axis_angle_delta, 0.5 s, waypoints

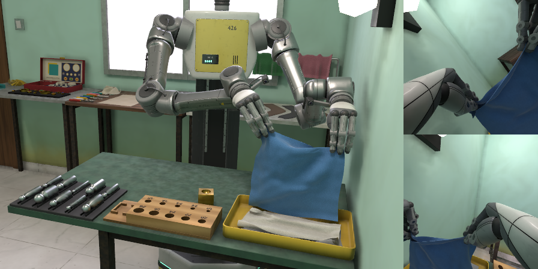R 776 86 1029, 49 43 -76, 87 -24 43, 0, tips 17 43 136, 25 54 136, 6 54 137, -11 52 131. L 816 262 994, 48 -12 -87, -84 20 -50, 0, tips 17 -41 135, 26 -53 135, 7 -53 136, -11 -51 132. Base. Camera 1780 -116 1303, -96 3 -28, 2 100 2

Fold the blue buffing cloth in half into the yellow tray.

right position: 3.2 -1.1 -2.5; rotation: 0.54 -0.83 0.14 0.2; gripper: 0.1; thumb: 0.2 1.9 -0.7; index: -0.3 -1.0 -0.4; middle: 0.0 -0.7 -0.4; ring: 0.0 0.0 0.0
left position: 3.9 -1.3 -2.7; rotation: 0.55 -0.72 0.43 0.1; gripper: 0.1; thumb: 0.2 -2.0 -0.7; index: -0.3 0.8 -0.3; middle: -0.1 0.7 -0.3; ring: 0.0 -0.1 0.0
base: 0.0 0.0 0.0
